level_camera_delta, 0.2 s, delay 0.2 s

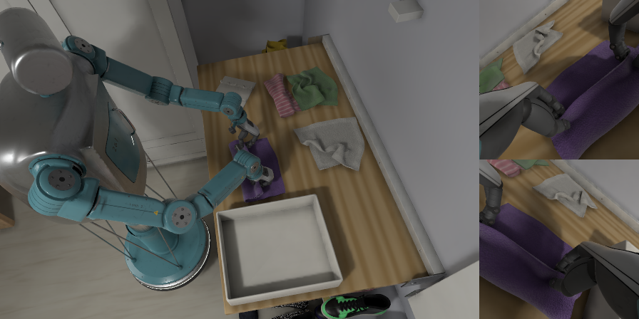R -53 1091 593, -39 92 5, 91 38 17, 4, tips 15 38 123, 21 57 125, 4 58 124. L -93 1091 770, -35 92 -19, -91 -38 -17, 4, tips 16 -35 124, 22 -53 125, 4 -55 124. Base. Camera 1915, -9 84 54, 99 11 0

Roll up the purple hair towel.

R502501500500500500496t501511496i500492497m500496500 L502501501500500500496t501485495i499509497m500504499 B500500500
